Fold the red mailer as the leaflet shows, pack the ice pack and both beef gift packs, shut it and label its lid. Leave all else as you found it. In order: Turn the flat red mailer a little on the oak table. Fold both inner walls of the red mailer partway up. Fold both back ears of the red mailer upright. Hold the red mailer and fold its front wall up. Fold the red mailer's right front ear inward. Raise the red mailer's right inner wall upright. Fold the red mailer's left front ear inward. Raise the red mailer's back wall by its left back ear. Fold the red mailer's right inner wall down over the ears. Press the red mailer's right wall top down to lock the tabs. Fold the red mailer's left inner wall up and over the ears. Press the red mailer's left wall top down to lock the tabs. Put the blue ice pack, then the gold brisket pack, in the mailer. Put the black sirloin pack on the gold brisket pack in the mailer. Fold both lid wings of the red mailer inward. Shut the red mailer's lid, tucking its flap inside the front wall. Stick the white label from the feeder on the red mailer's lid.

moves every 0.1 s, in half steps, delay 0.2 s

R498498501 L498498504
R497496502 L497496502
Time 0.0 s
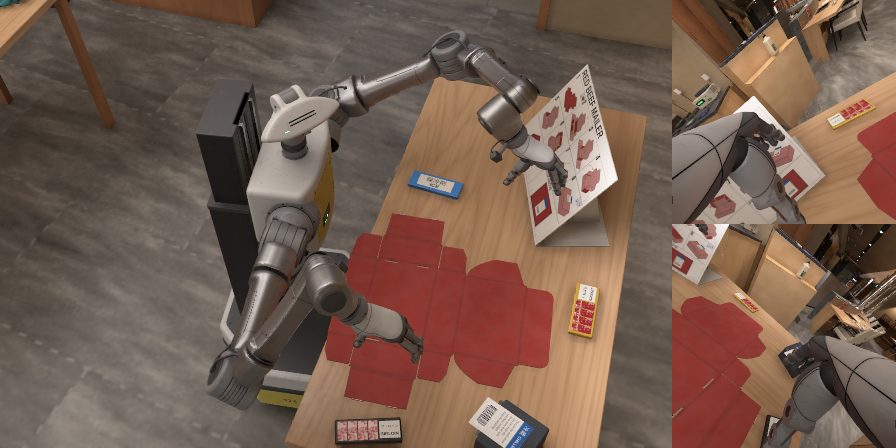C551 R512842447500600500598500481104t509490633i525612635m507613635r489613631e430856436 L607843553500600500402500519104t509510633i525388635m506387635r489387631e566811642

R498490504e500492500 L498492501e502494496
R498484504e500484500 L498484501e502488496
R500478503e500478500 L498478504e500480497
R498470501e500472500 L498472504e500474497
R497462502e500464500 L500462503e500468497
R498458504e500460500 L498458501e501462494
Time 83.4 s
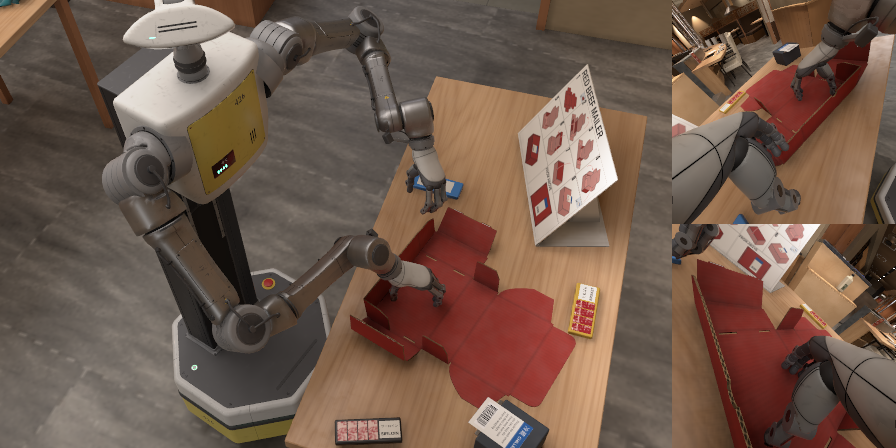C551 R533891507500600500600500498086t510500634i525602635m506602635r488602632e435837457 L538871572478597500444487582058t513486634i525412635m507412635r489411631e504812675

Rt500502500m501502501
Rm501502502
Rt500503500
Rt501504501m501503502
Rm501504502 L499500498
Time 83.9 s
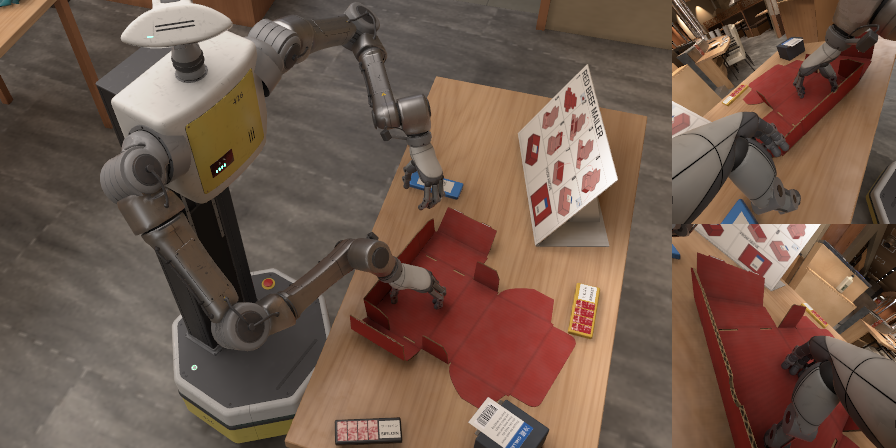C551 R534893507501600500600499498087t510498633i525601635m506600634r488602632e435838457 L538871574476597501442485580058t513486634i525412635m507412635r489411631e503811675

Rt501505501 L499518498
L500550497
Rt501506501m502505503 L511560487499498498500
L523546471499492496500
Rm502506503 L531528453498488494500
Rt501507501 L530520442497484492500
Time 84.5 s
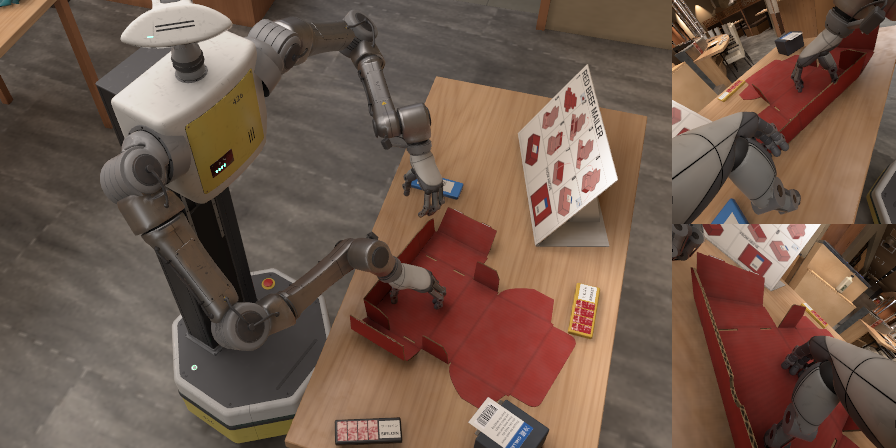C551 R534893507501600500600499498087t510498633i525602635m506600634r488602632e435838458 L538879573476597500442486580058t513486634i525412635m507412635r489411631e501817673

L521518433499484491500
Rm502507502 L508518428499484491500m500499500
Rt501508501 L490518428496484491500
Rm502508502 L471518432496484491500i500499500
Rt501509501 L454514442497486492500
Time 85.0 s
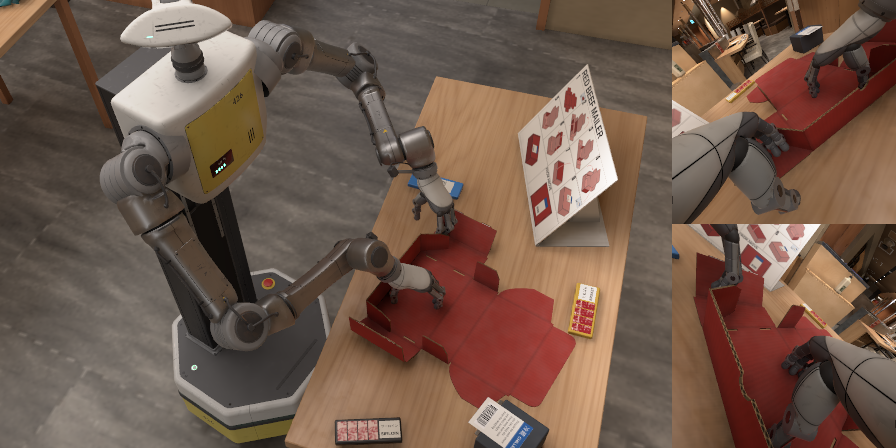C551 R533893507502600499600498498087t510498633i525602635m506600635r488602632e434838458 L545886557483598495430491571058t513486634i525413635m506412635r489411631e500834658

L441512451495484493500
Rm502509501 L437508459495486493500
Rt501509501 L442504470497492495500
Rt501509501 L460502482
L483500493
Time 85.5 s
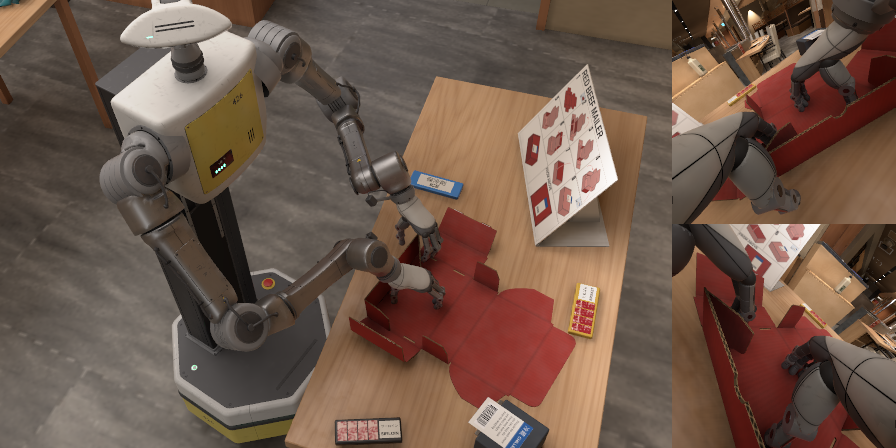C551 R533893507502600500600498497086t510499633i525602635m507601635r488602632e434838458 L533889542491599490420499560059t513486634i524411635m506412635r489411631e486850644

L507492493
Rm501508501 L527480483
Rt501509501 L538472478i501501501
L540470477
Rt501509502m501509502 L536472479i500501500
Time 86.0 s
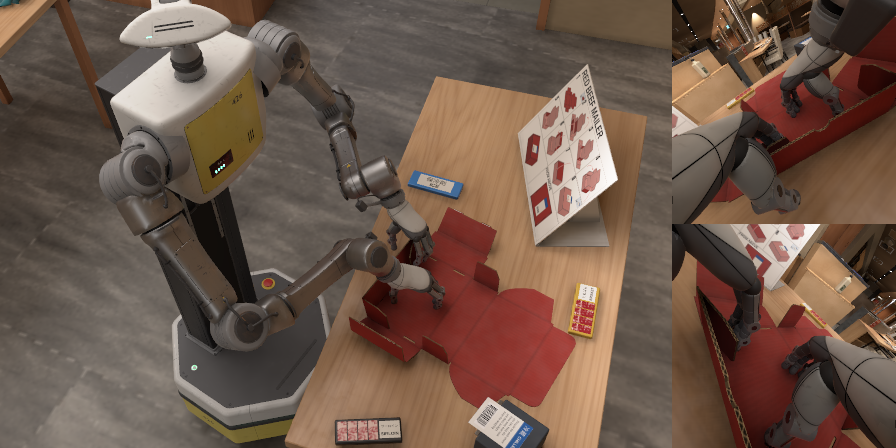C551 R533893507502600500600498497086t510500633i525602635m507602635r488602632e435838458 L530887538492599489420500560059t513486634i525411635m506412635r489411631e485852641

Rt501510502 L530478486
L519470496
L511444509
Rt501505501i500499500m501506501 L515438514500506500500i500504500m500503500r500503500
Ri500497500m500501500 L529454509500520497500i500507500m500500501r500507500
